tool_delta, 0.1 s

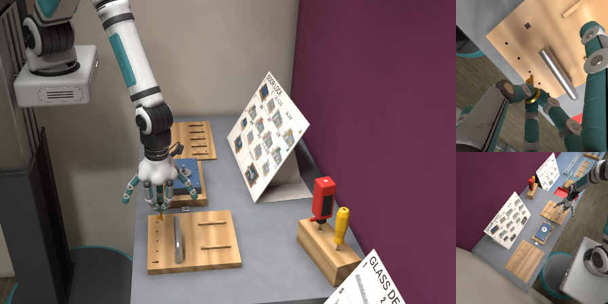R -162 758 1003, 0 100 0, 13 0 -99, 1, tips 0 -8 145, 90 -29 145, 6 7 147, -6 7 148, -90 -29 145. Base. Camera 1713, 1 51 86, 100 -2 0

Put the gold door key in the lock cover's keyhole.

R509446500501500500499t500512493i500500500m489487490r511487490l501501500 B500500500
